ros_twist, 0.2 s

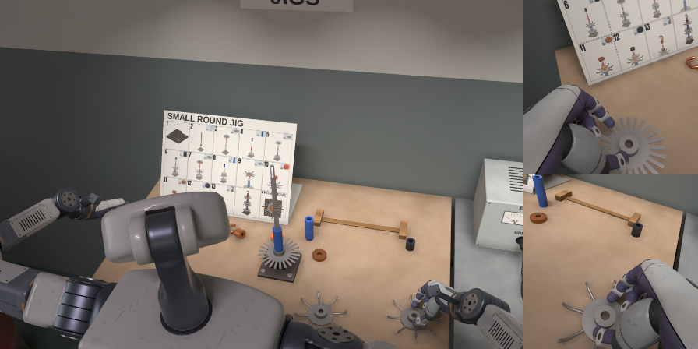R 432 -360 30, -6 47 -88, 99 14 0, 21, tips 15 22 125, 15 71 125, 6 43 74, -10 41 66, -21 39 60. L 504 438 59, -3 -47 -88, -100 7 0, 21, tips 15 -22 124, 15 -72 126, 7 -44 74, -10 -40 66, -21 -40 59. Base. Camera -361 -301 1075, 73 27 -63, 29 -95 -8

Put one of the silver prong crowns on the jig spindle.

right_twist: {linear: {x: 0.000, y: 0.008, z: -0.042}, angular: {x: 0.00, y: 0.00, z: 0.00}}
right_gripper: {position: 0.021}
right_thumb: {thumb_x: 0.000, thumb_y: 0.000, thumb_z: 0.000}
right_index: {index_x: 0.000, index_y: 0.000, index_z: 0.000}
right_middle: {middle_x: 0.000, middle_y: 0.000, middle_z: 0.000}
right_ring: {ring_x: 0.000, ring_y: 0.000, ring_z: 0.000}
right_little: {little_x: 0.000, little_y: 0.000, little_z: 0.000}
left_twist: {linear: {x: 0.000, y: 0.000, z: 0.000}, angular: {x: 0.00, y: 0.00, z: 0.00}}
left_gripper: {position: 0.021}
left_thumb: {thumb_x: 0.000, thumb_y: 0.000, thumb_z: 0.000}
left_index: {index_x: 0.000, index_y: 0.000, index_z: 0.000}
left_middle: {middle_x: 0.000, middle_y: 0.000, middle_z: 0.000}
left_ring: {ring_x: 0.000, ring_y: 0.000, ring_z: 0.000}
left_little: {little_x: 0.000, little_y: 0.000, little_z: 0.000}
cmd_vel: {linear: {x: 0.000, y: 0.000}, angular: {z: 0.00}}
